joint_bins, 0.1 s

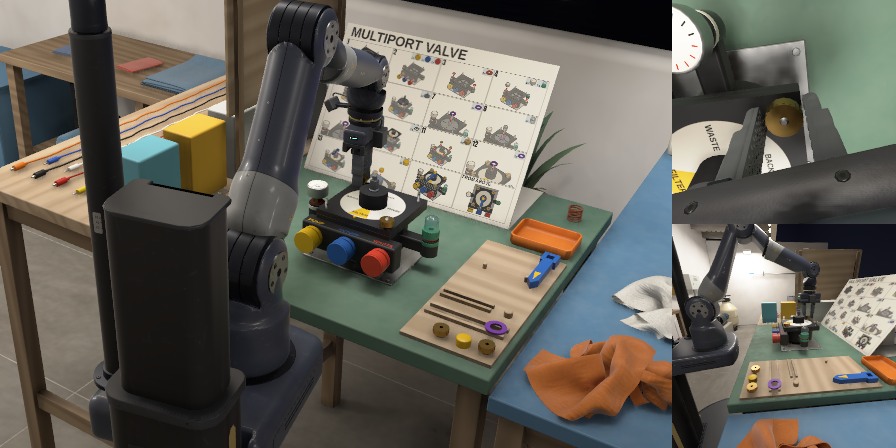R joints 4 37 74 0 69 -90, 558 -35 120, 0 0 -100, 100 -7 0, 33. Torso joints 479. Base. Camera -966 -470 870, 84 27 -48, 32 -95 4

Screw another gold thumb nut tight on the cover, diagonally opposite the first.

128 128 128 128 128 85 76 128 128 128 128
